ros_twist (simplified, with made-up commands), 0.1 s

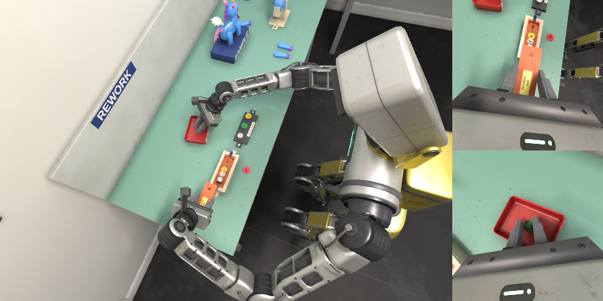R 637 -45 27, 48 48 -73, 71 -71 0, 21. L 471 237 123, -2 -63 -78, -100 3 0, 40. Base. Camera 260 350 958, 23 -33 -92, -93 -35 -10

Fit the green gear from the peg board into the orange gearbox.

right_twist: {linear: {x: -0.029, y: -0.010, z: 0.141}, angular: {x: 0.00, y: 0.00, z: 0.05}}
right_gripper: {position: 0.021}
left_twist: {linear: {x: 0.000, y: 0.000, z: 0.000}, angular: {x: 0.00, y: 0.00, z: 0.00}}
left_gripper: {position: 0.030}
cmd_vel: {linear: {x: 0.000, y: 0.000}, angular: {z: 0.00}}
